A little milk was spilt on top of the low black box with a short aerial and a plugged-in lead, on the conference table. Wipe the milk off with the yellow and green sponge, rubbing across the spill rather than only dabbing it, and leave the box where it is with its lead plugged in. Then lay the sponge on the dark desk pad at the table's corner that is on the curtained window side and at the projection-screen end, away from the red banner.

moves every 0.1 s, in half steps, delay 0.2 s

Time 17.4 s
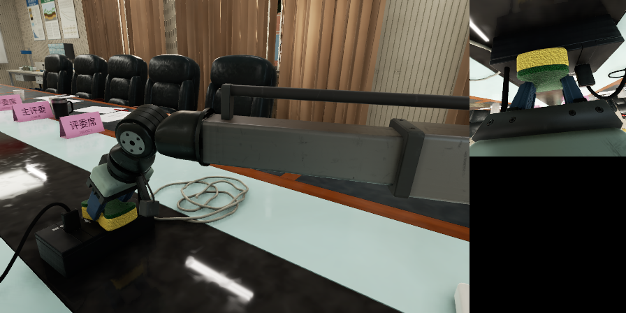C519 R436574376448578534445500416046e490529350

R453504525
R457504523
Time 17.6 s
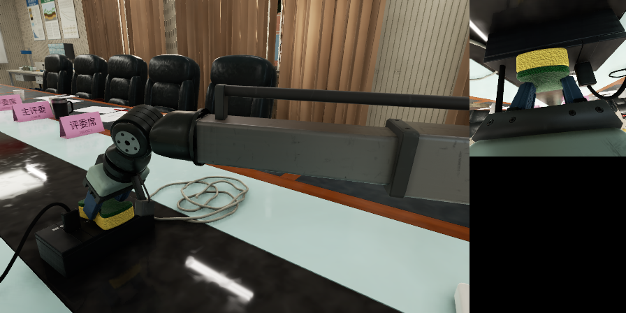C519 R433574377448578534445500416047e488529351

R470504517
R492504506
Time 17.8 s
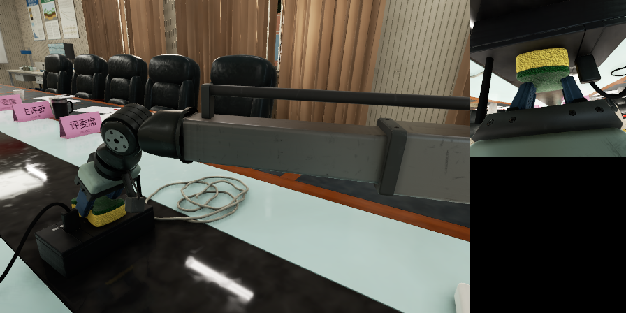C519 R428574379448578534445500416047e483529353

R514504494
R532504481
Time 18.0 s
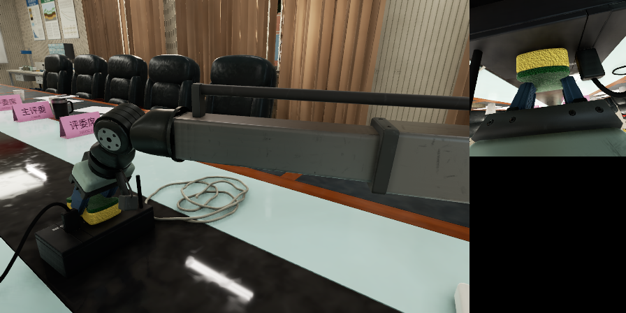C519 R426574381448578534445500416047e480529355

R545504469
R549504461
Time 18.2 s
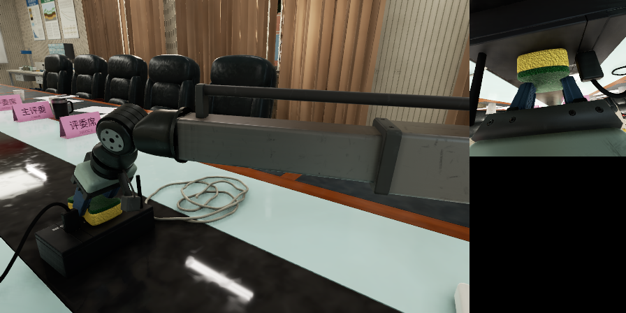C519 R428574379448578534445500416047e481529354

R549504457
R539504467
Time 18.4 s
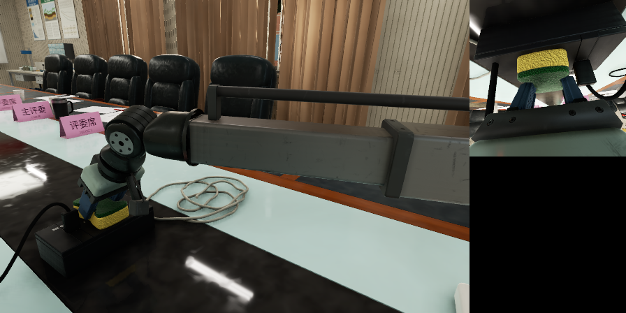C519 R433574376448578534445500416047e486529351

R526502481
R504504498
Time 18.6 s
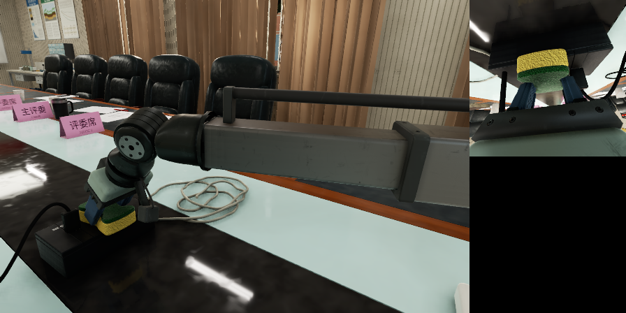C519 R438574371448578534445500416047e491530347

R486504512
R469504527
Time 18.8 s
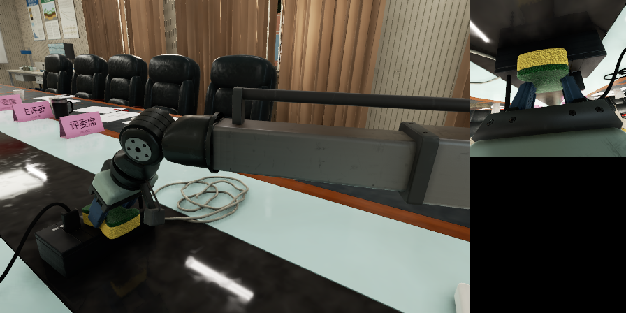C519 R440574370448578534445500416046e494529345

R459504539
R453504547
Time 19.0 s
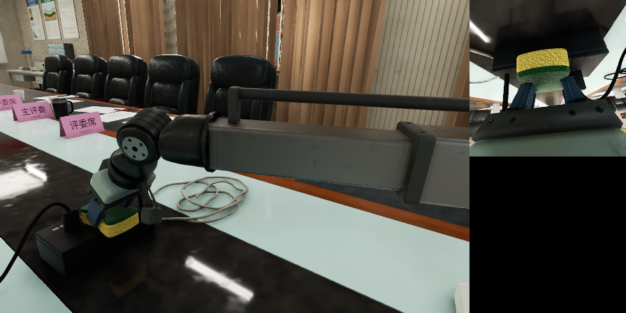C519 R438574372448578534445500416047e493529346

R453502545
R463502537
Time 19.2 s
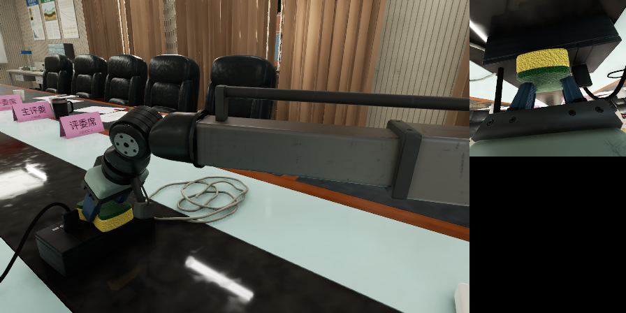C519 R433574376448578534445500416047e489529349

R477504523
R496504508
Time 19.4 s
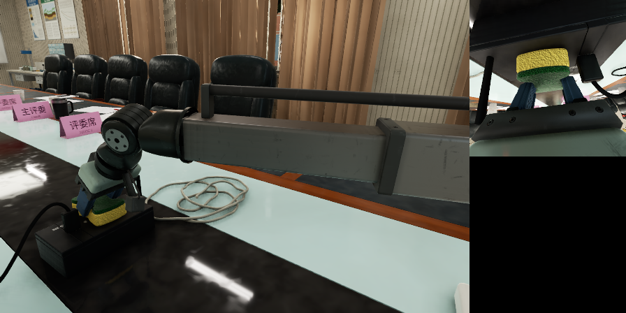C519 R428574380448578534445500416047e483529354

R514504494
R533502479
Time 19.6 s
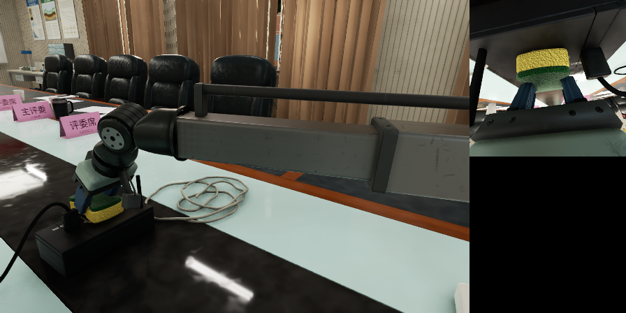C519 R427574382448578534445500416047e481529356

R547504467
R553504463
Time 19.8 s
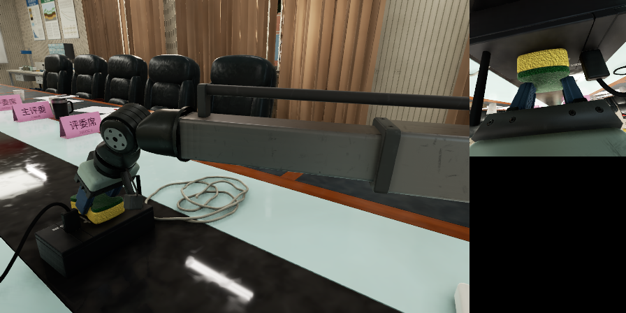C519 R429574381448578534445500416047e482529355

R551504465
R539504473
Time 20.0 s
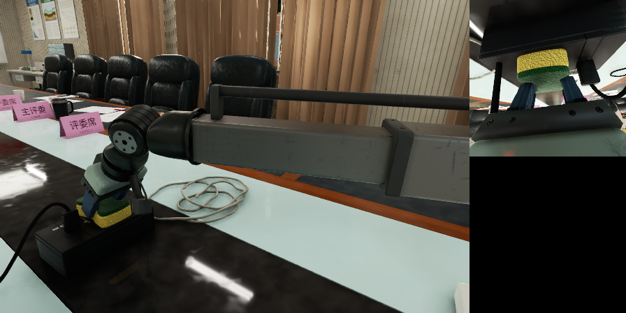C519 R434574377448578534445500416047e487529352

R528502481
R520490487
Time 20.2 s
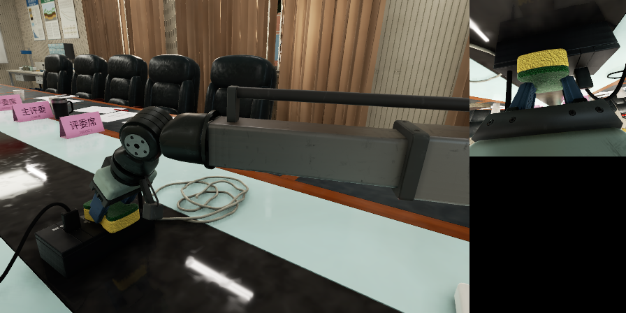C519 R439574374448578534445500416047e492530349

R516478488
R520460487
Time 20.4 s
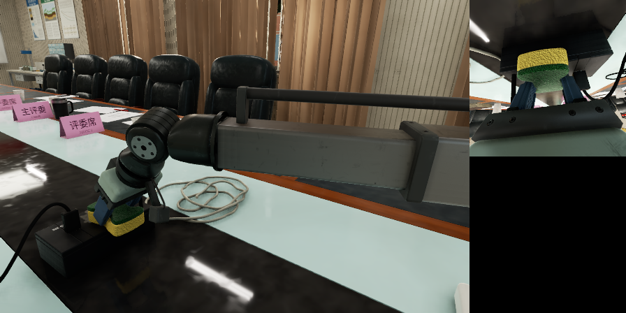C519 R442574372448578534445500416046e496529347

R528446483
R535440477
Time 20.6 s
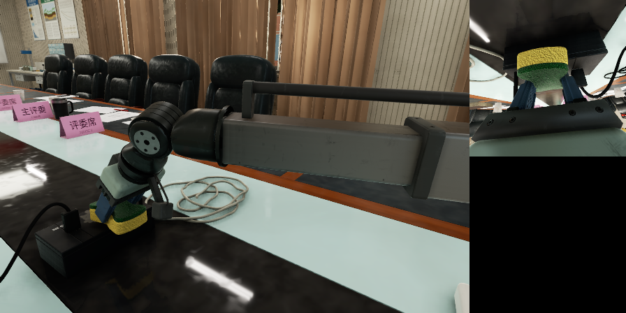C519 R443571370448578534445500416046e497527345

R539440475
R539450475
